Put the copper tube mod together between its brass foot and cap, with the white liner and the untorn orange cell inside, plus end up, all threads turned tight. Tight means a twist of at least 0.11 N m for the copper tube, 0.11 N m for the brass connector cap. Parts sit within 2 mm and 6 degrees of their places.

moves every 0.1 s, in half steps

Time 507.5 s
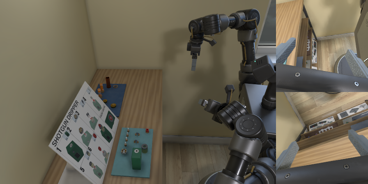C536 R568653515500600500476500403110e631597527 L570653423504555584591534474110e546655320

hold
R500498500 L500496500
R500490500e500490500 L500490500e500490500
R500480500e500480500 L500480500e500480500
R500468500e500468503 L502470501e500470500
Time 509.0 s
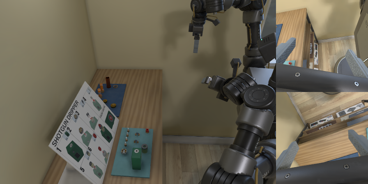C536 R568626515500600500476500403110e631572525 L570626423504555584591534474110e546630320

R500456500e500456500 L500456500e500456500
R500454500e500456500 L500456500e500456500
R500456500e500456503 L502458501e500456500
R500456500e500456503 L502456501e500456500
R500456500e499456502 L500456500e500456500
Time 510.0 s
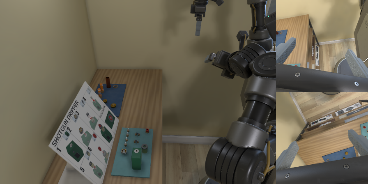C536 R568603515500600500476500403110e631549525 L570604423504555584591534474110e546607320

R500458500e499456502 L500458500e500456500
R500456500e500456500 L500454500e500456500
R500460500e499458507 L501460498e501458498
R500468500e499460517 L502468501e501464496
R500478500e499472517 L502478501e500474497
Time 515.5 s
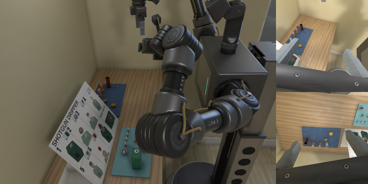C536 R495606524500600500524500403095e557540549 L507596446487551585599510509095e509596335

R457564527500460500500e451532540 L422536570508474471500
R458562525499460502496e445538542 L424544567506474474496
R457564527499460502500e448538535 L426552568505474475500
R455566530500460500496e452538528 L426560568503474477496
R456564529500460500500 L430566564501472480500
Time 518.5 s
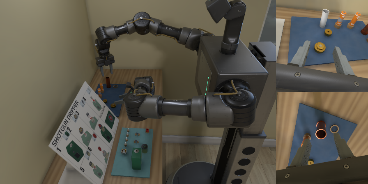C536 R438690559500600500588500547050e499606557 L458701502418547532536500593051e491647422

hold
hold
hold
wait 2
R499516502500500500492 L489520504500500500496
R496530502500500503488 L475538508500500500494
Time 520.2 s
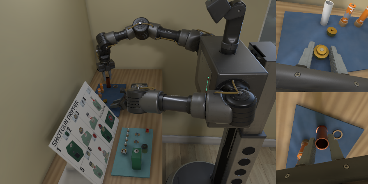C536 R437700559500600500588500547026e498614557 L449711506418547532536500593033e492643427

hold
hold
R500500500500500500495
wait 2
R501488498
R501474496500494500500
R505466478500468500500
R511468458500438500500
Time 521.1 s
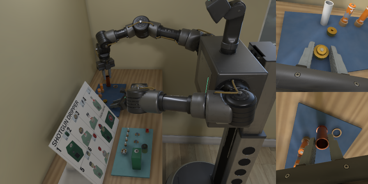C536 R438696558500600500584500554026e499611557 L449711506418547532536500593033e492643427

R515474440500412500500
R518480434500398500500e507468498
R517486431500390500500e504484498
R517488431500390500500e502482491
R517490431500392500500e500478484
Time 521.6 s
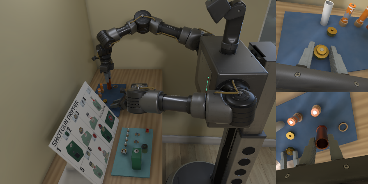C536 R442691542499600500512500599026e500603557 L449711506418547532536500593033e492643427

R519488430500390500500e497482482
R517488429498390499500
R519490430498390499500e495484475
R519490430500390500500e496480471
R517490431500390500500e496484471
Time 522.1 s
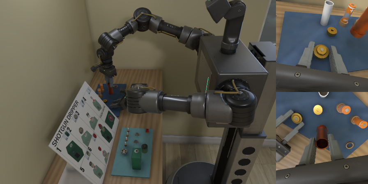C536 R446689524500600500424500565026e499598551 L449711506418547532536500593033e492643427

R517490431500390500500e494486467
R517494431500390500500
R516502436500390500500
R516512446500394500500e491500467
R511516465500410500500e492508481
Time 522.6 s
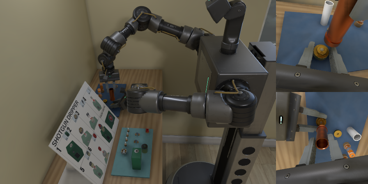C536 R451689507499600500403500474026e498595542 L449711506418547532536500593033e492643427

R506520484500432500500
R500514497500462500500
R500506500500486500500
hold
hold
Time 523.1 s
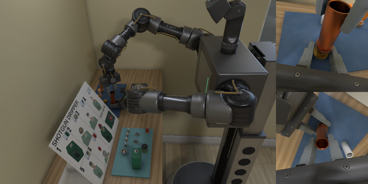C536 R451692505499600500417500445026e497596540 L449711506418547532536500593033e492643427

hold
R498504499
R498510499
R498516499500500497500
R500516500
R501514498500500500500
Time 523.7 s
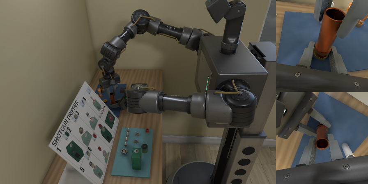C536 R451695505501600500417501445026e496598539 L449711506418547532536500593033e492643427

R500510500
hold
R500502500
hold
hold
R500502500500546500500
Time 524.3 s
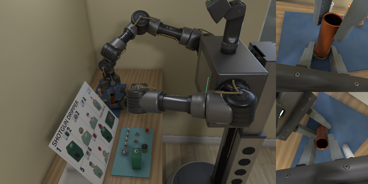C536 R451696505500600500417500445026e496599539 L449711506418547532536500593033e492643427

R500502500500592500500
R500500500500616500500
R502500501500620500500
R502500501500618500500
R503502500498620499500
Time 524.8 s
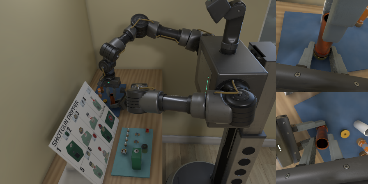C536 R451696505500600500406500534026e495605543 L449711506418547532536500593033e492643427

R501500498498618499500e497514503
R501500498498618499500e498504499
R501500498501618498500e500500497
R501500498500618500500e499506502
R503500500498618499500e500498500
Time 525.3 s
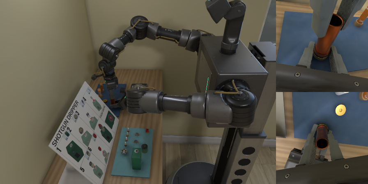C536 R451696505500600500482500598026e495607543 L449711506418547532536500593033e492643427

R503500500498618499500
R501500498498618499500e500498497
R501500498500620500500
R501500498500618500500e500496497
R501500498500618500500e500496497
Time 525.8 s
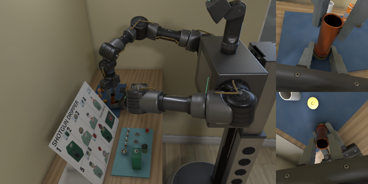C536 R451696505500600500576500565026e495607544 L449711506418547532536500593033e492643427

R500500500498618499500e500496497
R501500498500618497500e500498497
R500500500500618497500
R501498498501620498500e500500497
R501498498500618500500e500498497
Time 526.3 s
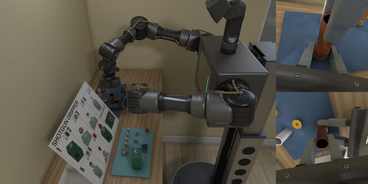C536 R451696505500600500594500467026e495608543 L449711506418547532536500593033e492643427

R501498498500618500500e501494498
R501498498500618500500e500502500
R501500498498612499510e500498497
R500500500498574499507
hold
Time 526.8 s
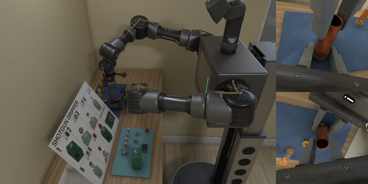C536 R451696505500600500530500405033e495607543 L449711506418547532536500593033e492643427

hold
R500500500500492500500
R500500500500454500500
R501498498500410500500
R500498500500386500500e503472487
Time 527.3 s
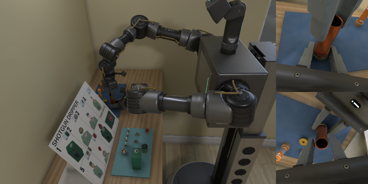C536 R451696505500600500556500417033e495606543 L449711506418547532536500593033e492643427

R500500500500384500500
R500500500500384500500
R500500500500382500500e504486495
R500498500500382500500
R500500500500382500500e501496498
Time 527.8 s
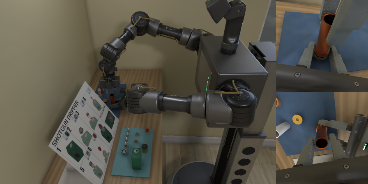C536 R451696505500600500600500506033e496600540 L449711506418547532536500593033e492643427

R500500500500380500500e500502503
R500500500500382500500
R500500500500382500500e500500500
R500498500500382500500
R500500500500382500500e500504503
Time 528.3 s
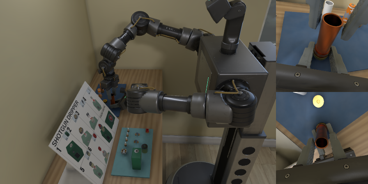C536 R451696505501600500544500590033e496600540 L449711506418547532536500593033e492643427

R500498500499382502500e499504504
R500502500500384500500
R500500500500382500500e500498500
R501500498500382500500e499506504
R500500500498382499500
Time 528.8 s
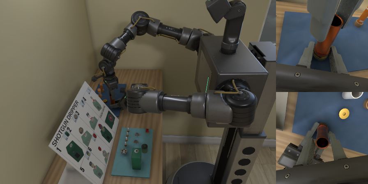C536 R451696505500600500445500583033e496600540 L449711506418547532536500593033e492643427

R500500500500382500500e500502500
R500498500500382500500
R500500500500382500500e500502503
R500498500500390500500e500500503
R502502501500428500500
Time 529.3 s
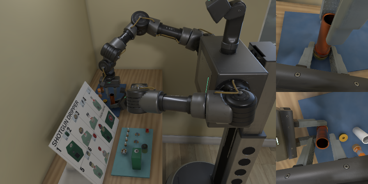C536 R451696505500600500400500496033e496600540 L449711506418547532536500593033e492643427

R500500500500470500500
hold
hold
hold
R500500500500500500489
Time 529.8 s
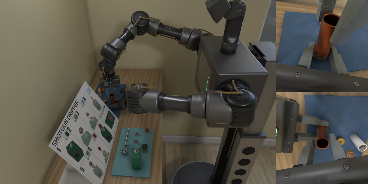C536 R451696505500600500401500483033e496600540 L449711506418547532536500593033e492643427

hold
hold
hold
R501500498500526500500
R501500498500570500495
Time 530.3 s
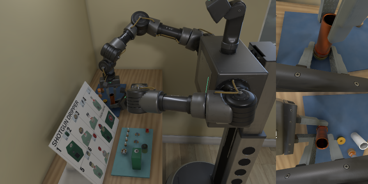C536 R451696505500600501400500495026e496600540 L449711506418547532536500593033e492643427

R500500500500604500500
R500500500498616499500
R500500500498618499500
R501500498500616500500
R501500498500618500500e499510504
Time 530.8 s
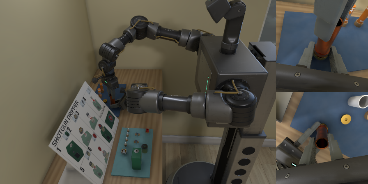C536 R451696505500600500444500583026e495607543 L449711506418547532536500593033e492643427

R501500498500618500500
R501500498500618500500e502498501
R501500498498616499500e500496497
R501500498498618499500e502496501
R501500498500618500500e500502500
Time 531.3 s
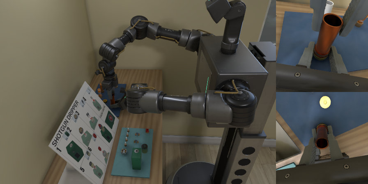C536 R451696505500600500543500590026e495607543 L449711506418547532536500593033e492643427

R501500498500620500500e500502500
R501500498498618499500e500498500
R501500498498618499500e500500500
R501500498498618499500e500498500
R501500498500618500500
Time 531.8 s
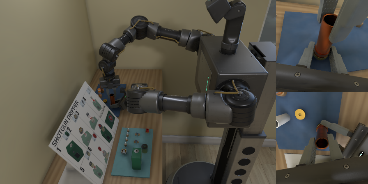C536 R451696505500600500600500509026e495607543 L449711506418547532536500593033e492643427

R501500498500618500500e500500500
R501500498498620499500e500500500
R501500498498620499500e500500500
R501500498500618500500e500504503
R501500498500616500500e500504503
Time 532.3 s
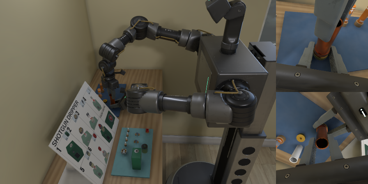C536 R451696505500600501557501418026e494607543 L449711506418547532536500593033e492643427

R501500498498594499510
R500500500498548499508
R500500500498514499500
R500500500
R500500500500476500500e503486497
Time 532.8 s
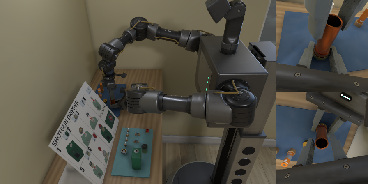C536 R451696505500600500530500404034e494609543 L449711506418547532536500593033e492643427

R500500500500430500500
R500498500500396500500
R500498500498384499500
R500498500498382499500
R500500500499382502500e505472488
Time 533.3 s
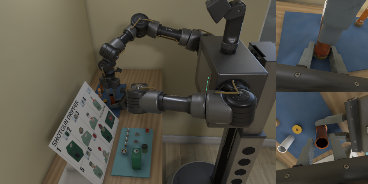C536 R451696505501600500594499466034e495603541 L449711506418547531536500593033e492643427

R500500500499382502500e504480493
R500498500500382500500
R500500500500382500500e500500500
R500500500500384500500e500502503
R500500500500382500500e500502503
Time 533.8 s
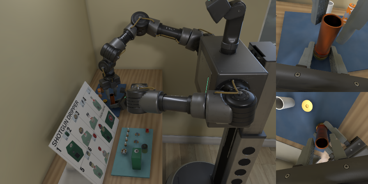C536 R451696505501600500577500564034e495601540 L449711506418547532536500593033e492643427

R500498500500382500500e500500500
R500500500499382502500
R500500500500382500500e502498501
R500500500500382500500e500500500
R500500500500382500500e500500500
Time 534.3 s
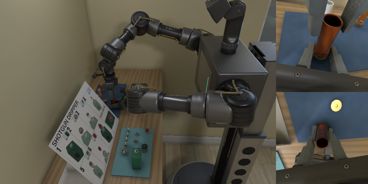C536 R451696505500600500484500599034e496600540 L449711506418547532536500593033e492643427

R500500500500382500500e502498501
R501500498500382500500e500504503
R500498500500382500500
R500500500500382500500e500502503
R500498500500382500500
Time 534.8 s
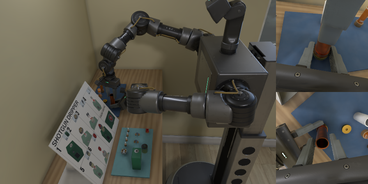C536 R451696505500600500406500535034e496600540 L449711506418547532536500593033e492643427

R500502500498382499500e500502503
R500498500498408499500
R500502500500452500500
R500500500
hold
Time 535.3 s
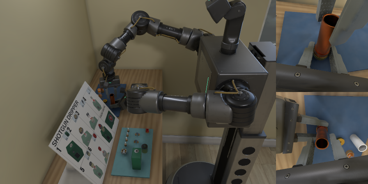C536 R451696505500600500401500483034e496599539 L449711506418547532536500593033e492643427

R500500500500500500488
hold
hold
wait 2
R501498498500500500495
R501500498500526500500
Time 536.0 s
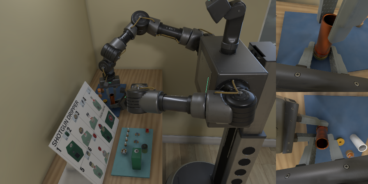C536 R451696505500600500401500483026e496599539 L449711506418547532536500593033e492643427

R501500498500570500500
R500500500498604499500
R500500500498616499500
R500500500500616500500
R501500498500618500500
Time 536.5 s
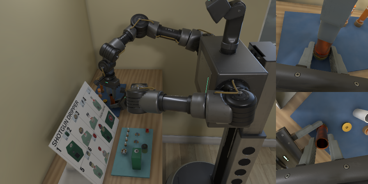C536 R450696505500600500421500561026e495605542 L449711506418547532536500593033e492643427

R501500498500618500500e498516506
R501500498498618499500e499508504
R501500498500618500500e502500504
R501500498500616500500e500504503
R501500498500618500500e502498501
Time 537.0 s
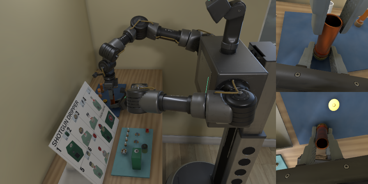C536 R451696505500600501513499599026e494607543 L449711506417547532536500593033e492643427

R501500498498620499500e502496501
R501500498498618499500e500500500
R501500498500618500500e500504503
R501500498500618500500e499506502
R501500498500618500500e500498500
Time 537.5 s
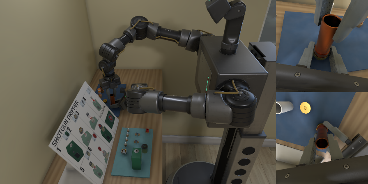C536 R451696505500600500592500538026e494608543 L449711506418547532536500593033e492643427

R501500498498618499500e500498500
R501500498498618499500e502496501
R501500498500618500500
R501500498500618500500e498502496
R500500500498618499500e500498497
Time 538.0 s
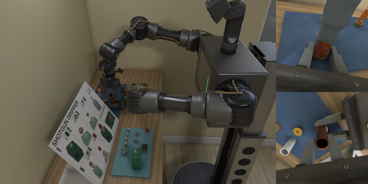C536 R451696505499600501580501440026e495608543 L449711506418547532536500593033e492643427

R500500500498618499500e500496497
R500500500498594499500
R501500498500548500500
R501500498500514500500
hold
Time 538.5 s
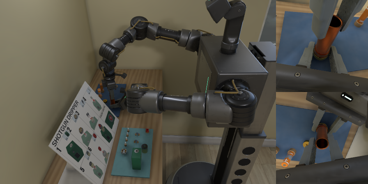C536 R451696505500600500528501404026e494608543 L449711506418547532536500593033e492643427

R500500500498500499500
R500500500498500499510
R501500498498500499508
hold
hold
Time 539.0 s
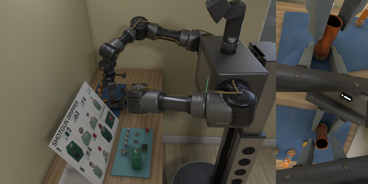C536 R451696505500600500528500404034e494608544 L449711506418547532536500593033e492643427

R500498500500492500500
R499498502500454500500
R500500500500412500500
R500500500500386500500e503474487
R500500500500382500500
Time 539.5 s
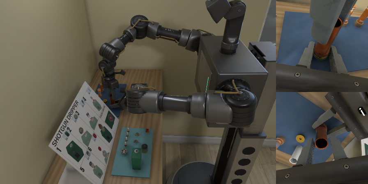C536 R451696505500600500572500430034e495605542 L449711506417547532536500593033e492643427

R500498500500380500500
R500500500500382500500
R500500500500384500500
R500500500500382500500e501494498
R500500500499382502500
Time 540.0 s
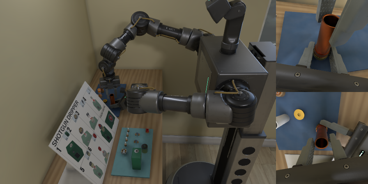C536 R451696505501600500596499527034e495600540 L449711506418547532536500593033e492643427

R500500500499382502500e500500503
R500500500500382500500e500504503
R500498500500382500500
R500500500500382500500e500500500
R500500500500382500500e500502500
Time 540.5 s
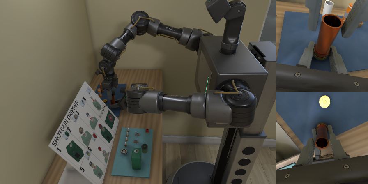C536 R451696505500600500525500597034e496600540 L449711506418547532536500593033e492643427

R500500500500382500500e499504502
R500498500500382500500e500500500
R500500500500382500500
R500502500500380500500e500502500
R500498500499382502500
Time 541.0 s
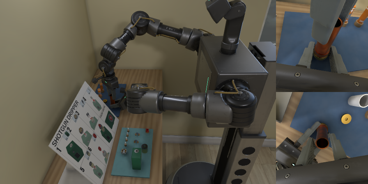C536 R451696505500600500429500570034e496600539 L449711506418547532536500593033e492643427

R500500500500382500500e500502503
R500498500500382500500e499506502
R501502498500390500500
R500500500500428500500
hold
